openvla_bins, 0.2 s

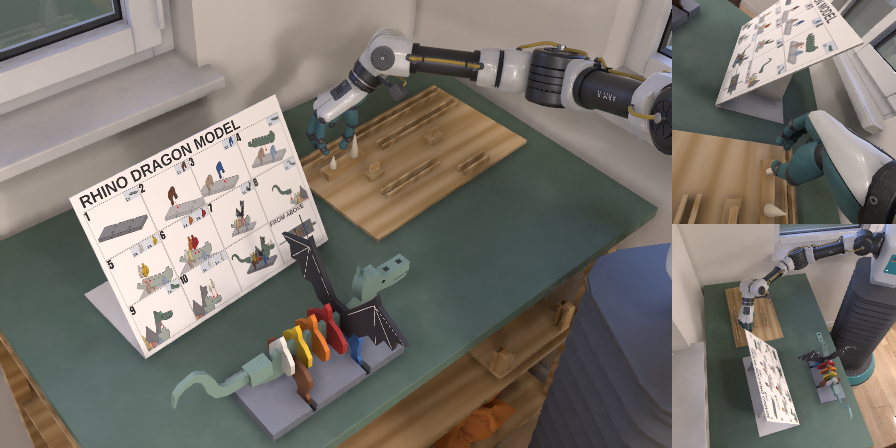R -4 -157 1662, -5 72 69, -94 20 -28, 23, tips 15 28 125, 24 66 125, 6 66 125, -10 40 66, -21 39 60. Base. Camera 1152, 3 -72 -70

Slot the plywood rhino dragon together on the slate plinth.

128 128 147 127 139 137 62 128 128 128 128 128 128 128 128 128 128 128 128 128 128 128 128 128 128
